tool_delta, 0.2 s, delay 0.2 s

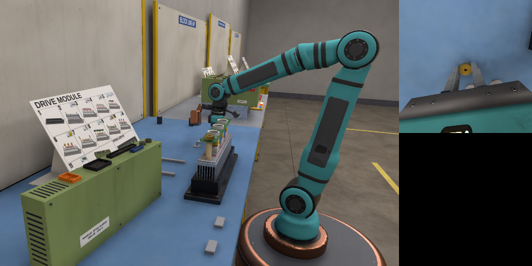R 99 409 1290, 0 100 0, -26 0 -97, 27. Camera 433, 1 28 96, 100 -4 0

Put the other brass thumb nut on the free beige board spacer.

R511531428500500477473
